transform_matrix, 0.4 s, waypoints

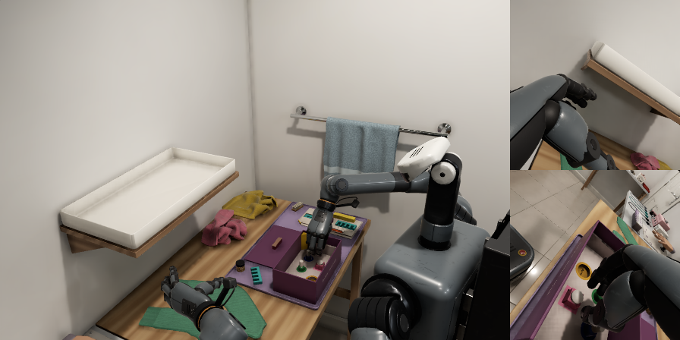R 466 -173 89, 6 1 -100, -19 98 0, 25, tips 17 26 124, 25 68 124, 6 68 124, -13 40 67. L 457 359 311, 57 -77 -28, -81 -57 -10, 96, tips 17 13 122, 29 -106 123, 6 -107 125, -18 -107 121. Base. Camera -204 837 974, 62 -65 -43, -74 -67 -4
right matrix: -0.980 -0.189 0.063 0.466 -0.188 0.982 0.010 -0.173 -0.064 -0.002 -0.998 0.089; gripper: 0.025; thumb: 0.017 0.026 0.124; index: 0.025 0.068 0.124; middle: 0.006 0.068 0.124; ring: -0.013 0.040 0.067
left matrix: 0.089 -0.814 0.574 0.457 -0.286 -0.573 -0.768 0.359 0.954 -0.096 -0.284 0.311; gripper: 0.096; thumb: 0.017 0.013 0.122; index: 0.029 -0.106 0.123; middle: 0.006 -0.107 0.125; ring: -0.018 -0.107 0.121
base: 0.000 0.000 0.000

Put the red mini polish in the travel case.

right matrix: -0.965 -0.088 0.248 0.509 -0.092 0.996 -0.003 -0.242 -0.246 -0.025 -0.969 0.137; index: 0.025 0.067 0.124
left matrix: 0.089 -0.813 0.575 0.457 -0.286 -0.574 -0.768 0.359 0.954 -0.096 -0.284 0.311
